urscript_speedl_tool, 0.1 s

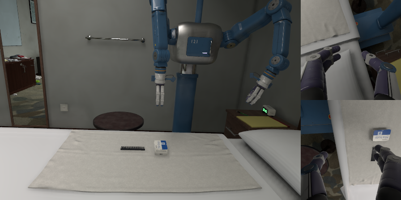R 59 295 1059, 0 100 1, 3 1 -100, 116, tips 0 -67 146, 12 66 147, -12 66 147. L 560 276 1075, -41 90 17, 32 -3 95, 52, tips 0 35 145, 12 -34 147, -12 -33 147. Camera 1101, 1 27 96, 100 -5 0

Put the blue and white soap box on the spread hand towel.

halt
